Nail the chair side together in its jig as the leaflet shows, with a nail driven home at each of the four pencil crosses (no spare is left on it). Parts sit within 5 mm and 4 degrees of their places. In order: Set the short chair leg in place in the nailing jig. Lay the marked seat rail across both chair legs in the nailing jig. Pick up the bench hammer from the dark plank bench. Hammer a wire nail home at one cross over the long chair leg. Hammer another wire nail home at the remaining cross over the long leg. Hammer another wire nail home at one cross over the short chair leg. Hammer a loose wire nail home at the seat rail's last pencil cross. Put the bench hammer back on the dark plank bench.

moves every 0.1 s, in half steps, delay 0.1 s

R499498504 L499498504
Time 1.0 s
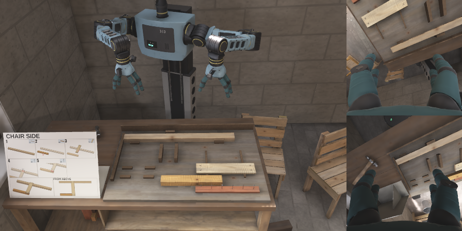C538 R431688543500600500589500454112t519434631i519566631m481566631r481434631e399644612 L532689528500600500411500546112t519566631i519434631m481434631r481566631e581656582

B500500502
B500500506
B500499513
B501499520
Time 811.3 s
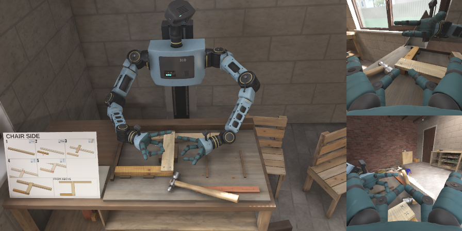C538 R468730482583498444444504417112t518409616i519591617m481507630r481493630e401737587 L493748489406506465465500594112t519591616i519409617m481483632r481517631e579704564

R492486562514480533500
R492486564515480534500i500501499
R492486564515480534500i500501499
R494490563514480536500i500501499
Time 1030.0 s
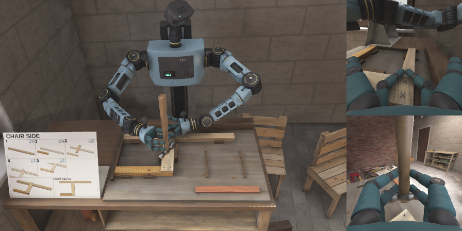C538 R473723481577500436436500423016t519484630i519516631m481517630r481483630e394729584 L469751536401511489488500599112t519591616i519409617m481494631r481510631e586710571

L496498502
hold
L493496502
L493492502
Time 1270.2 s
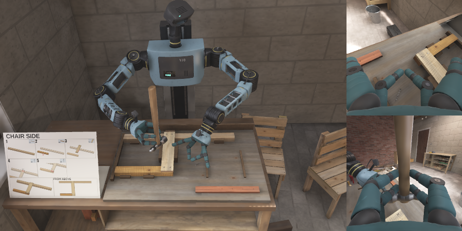C538 R464714481577499436436498423016t518484630i519516631m481517631r481483630e389725586 L501746480447569450423487563112t519592615i519407615m481492631r481508631e579703567

L554512562528544440500e478484489
L546504557525540453500e481490492
L538498548521534466500
L525494535517524477500
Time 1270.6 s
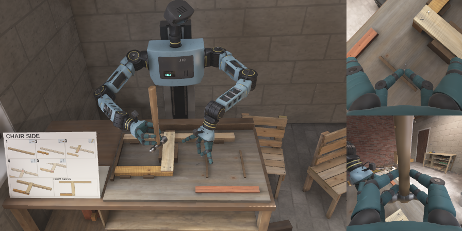C538 R464714481577499436436498423016t518484630i519516631m481517631r481483630e389725586 L510749491465590474441501581112t519592615i519407615m481492631r481508631e577701566

L516496521510514485500
hold
hold
L500498503500500500500
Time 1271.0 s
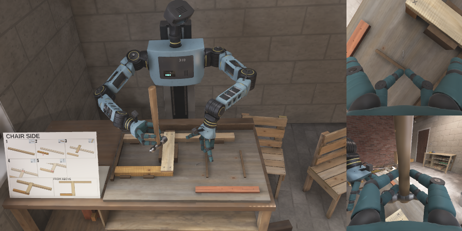C538 R464714481577499436436498423016t518484630i519516631m481517631r481483630e389725586 L513749494471594482448500585112t519592615i519407615m481492631r481508631e576700565

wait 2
Lt500492506i500504504m500502499r500498499
Lt500482512i500511508
Lt500479513i500511509
Lt500478511i500512509
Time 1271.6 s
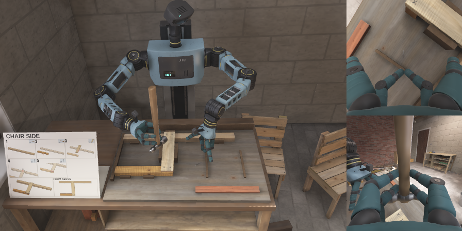C538 R464714481577499436436498423016t518484630i519516631m481517631r481483630e389725586 L513749494471594482448500585112t519581624i519413620m481492630r481508630e576700565

Lt500471510i500515509m500501500
Lt500471507i500515509
Lt500470504i500516508
Lt500470500i500516507
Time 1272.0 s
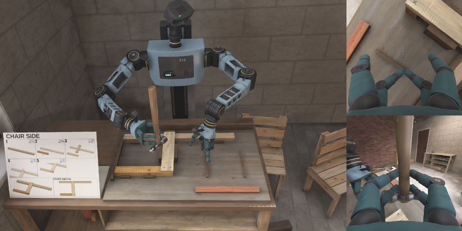C538 R464714481577499436436498423016t518484630i519516631m481517631r481483630e389725586 L513749494471594482448500585103t519547635i519428630m481493630r481507630e576700565

Lt500471497i500516506
Lt500473495i500517505
Li500517504
Li500517503
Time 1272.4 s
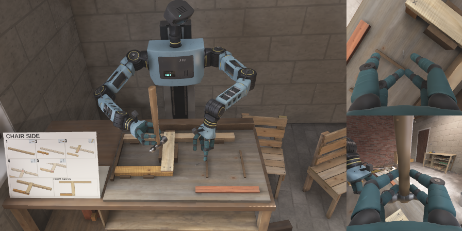C538 R464714481577499436436498423016t518484630i519516631m481517631r481483630e389725586 L513749494471594482448500585050t519513633i519447637m481493630r481507630e576700565

Li500517502
Li500517501
L499504502503500497500i500516500
L497510500504502493500i500513500
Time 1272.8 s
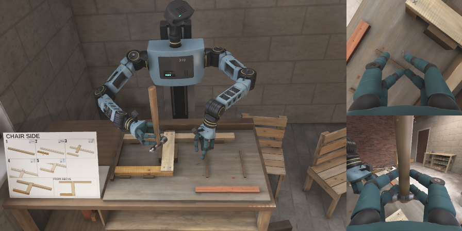C538 R464714481577499436436498423016t518484630i519516631m481517631r481483630e389725586 L513749494471594482448500585027t519507631i519464639m481493630r481507630e576700565

L496520499508502488500i500510499
L494526498509502484500i500507499
L494530495510502482500
L493530496508502481500i500504499
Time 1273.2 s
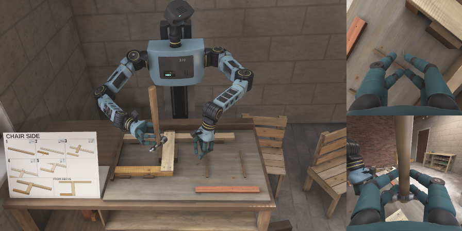C538 R464714481577499436436498423016t518484630i519516631m481517631r481483630e389725586 L513752494476596487449500586014t519507631i519477639m481493630r481507630e571700563

L493530496510502479500i500504499
L493530496508504481500i500504499
L493532496510504482500i500503499
L493530496510502482500i500503498
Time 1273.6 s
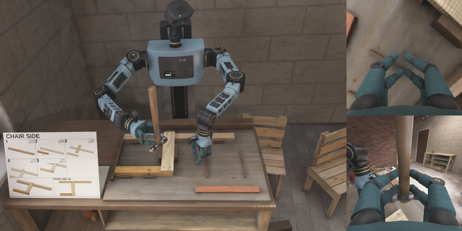C538 R464714481577499436436498423016t518484630i519516631m481517631r481483630e389725586 L511759492489599494451500587009t519507631i519481638m481493630r481507630e557701560

L494524498509502484500i500503498
L496518499506502487500i500503498
Li500504498
Li500504498
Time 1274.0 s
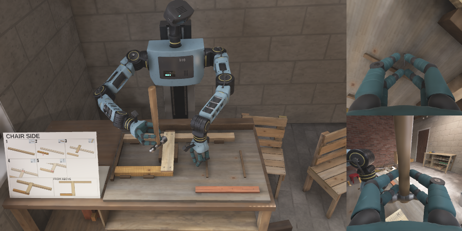C538 R464714481577499436436499423016t518484630i519516631m481517631r481483630e389725586 L510763491498600499452499588006t519507631i519485636m481493630r481507630e548702560

Li500504498
Li500504498
Li500504497
Li500504497
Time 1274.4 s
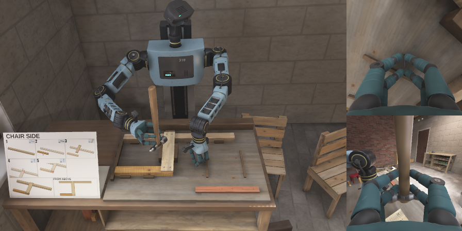C538 R464714481577499436436498423016t518484630i519516631m481517631r481483630e389725586 L510763491499600500452500588001t519507631i519490633m481493630r481507630e546702560

hold
hold
Li500502499
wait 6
L500500506
L500502506
hold
L502504504
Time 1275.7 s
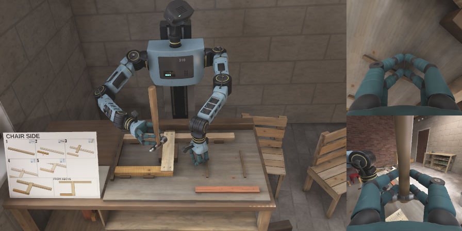C538 R464714481577499436436498423016t518484630i519516631m481517631r481483630e389725586 L510764491499600500452500588000t519507631i519493631m481493630r481507630e546702560

hold
L502502504
hold
hold
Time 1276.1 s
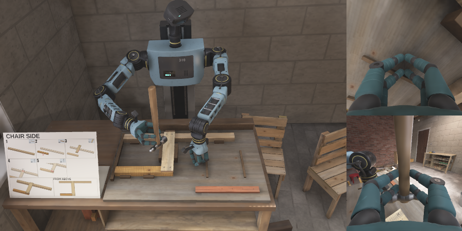C538 R464714481577499436436499423016t518484630i519516631m481517631r481483630e389725586 L510764491499600500452500588000t519507631i519493631m481493630r481507630e545703560

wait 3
L502500507
hold
hold
L503498505
hold
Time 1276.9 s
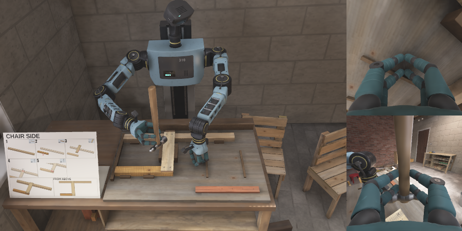C538 R464714481577499436436499423016t518484630i519516631m481517631r481483630e389725586 L510765491499600500452500588000t519507631i519493631m481493630r481507630e546703560

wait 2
L502500504
L502502504
hold
L503502505
Rt501524488i499463477m499463476r499537477 L502502507500502500500
